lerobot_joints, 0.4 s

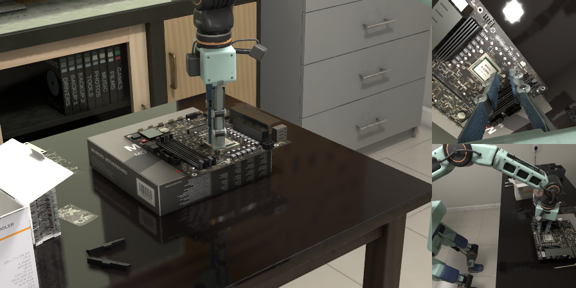R joints -12 67 -22 56 23 60 106, 688 23 858, 0 -1 -100, -91 42 -1, 22. Torso joints 403. Camera -322 778 1416, 73 -54 -42, -61 -80 -2
{"j1.pos": -12.1, "j2.pos": 67.5, "j3.pos": -21.7, "j4.pos": 56.3, "j5.pos": 22.8, "j6.pos": 59.6, "j7.pos": 106.2, "grip.pos": 16, "t1.pos": 402.5}

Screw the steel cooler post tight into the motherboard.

{"j1.pos": -13.4, "j2.pos": 60.4, "j3.pos": -22.5, "j4.pos": 62.1, "j5.pos": 21.9, "j6.pos": 61.1, "j7.pos": 105.7, "grip.pos": 44, "t1.pos": 402.6}
